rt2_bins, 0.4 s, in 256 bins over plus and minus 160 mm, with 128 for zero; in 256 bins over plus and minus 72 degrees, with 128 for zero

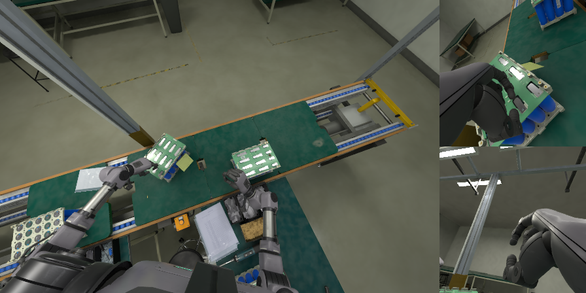R 347 22 1107, 28 93 -24, 38 12 92, 7, tips 16 31 108, 22 62 109, 5 43 74, -11 40 66, -27 38 59. L 313 440 974, 0 0 -100, -83 56 0, 8, tips 16 -29 108, 22 -61 109, 5 -43 74, -11 -40 66, -27 -37 59. Base. Camera 215 11 1829, 36 7 -93, 20 -98 0

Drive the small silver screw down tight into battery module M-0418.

0 128 128 128 128 128 128 236 128 128 128 128 128 128 128 128 128 128 128 128 128 128 128 128 128 130 128 128 127 237 128 126 128 128 128 128 128 128 128 128 128 129 128 128 128 128 128 128
